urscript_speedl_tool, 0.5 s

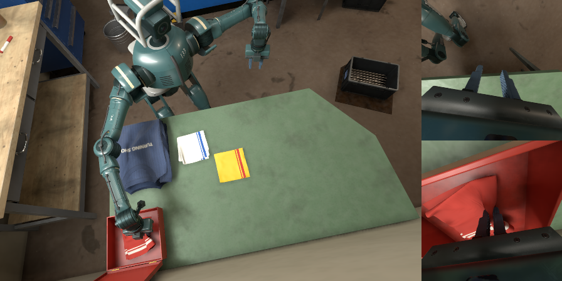R -369 1017 -12, 2 97 -24, 99 1 14, 8. L 158 890 778, 1 100 0, 99 -1 -11, 38. Base. Camera 1843, -7 92 38, 100 8 0

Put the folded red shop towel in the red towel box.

speedl(in_tool([0.005, 0.003, 0.001, -0.01, -0.01, 0.02]), a=5) # right
rq_move(241) # right
speedl(in_tool([0.000, 0.000, 0.000, 0.00, 0.00, 0.00]), a=5) # left
rq_move(166) # left
set_base([0.000, 0.000, 0.000])
